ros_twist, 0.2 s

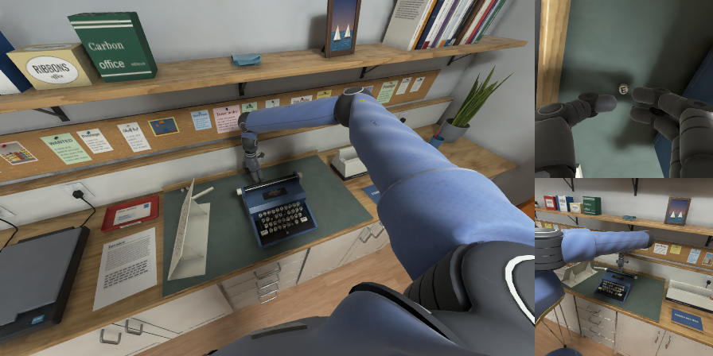R 868 -209 53, -1 0 -100, -96 -29 0, 19, tips 0 -21 159, 15 20 160, -15 20 159. Base. Head -20 45. Camera 135 -33 824, 66 -24 -71, -34 -94 0

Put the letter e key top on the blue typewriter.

twist: {linear: {x: 0.001, y: -0.003, z: -0.078}, angular: {x: 0.00, y: 0.00, z: 0.00}}
gripper: {position: 0.019}
thumb: {thumb_x: 0.000, thumb_y: 0.000, thumb_z: 0.000}
index: {index_x: 0.000, index_y: 0.000, index_z: 0.000}
middle: {middle_x: 0.000, middle_y: 0.000, middle_z: 0.000}
cmd_vel: {linear: {x: 0.000, y: 0.000}, angular: {z: 0.00}}
head: {pan: 0.00, tilt: 0.00}
